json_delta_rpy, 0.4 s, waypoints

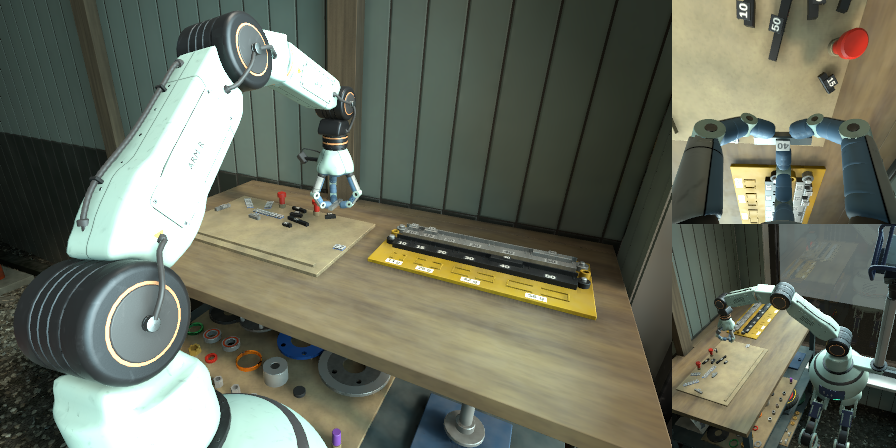R 31 -619 73, 1 -2 -100, -45 -89 1, 22, tips 0 -19 132, 15 7 132, -18 10 132. Base. Camera -392 171 414, 43 -81 -40, -88 -47 0

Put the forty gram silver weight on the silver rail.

{"arm": {"position": {"x": -94.4, "y": -9.2, "z": -0.2}, "rotation": {"roll": -0.2, "pitch": 0.9, "yaw": 31.3}, "grip": 0.05, "thumb": {"thumb_x": 0.0, "thumb_y": 0.2, "thumb_z": -0.4}, "index": {"index_x": -2.7, "index_y": -0.3, "index_z": -1.2}, "middle": {"middle_x": 3.7, "middle_y": -1.9, "middle_z": -1.6}}}
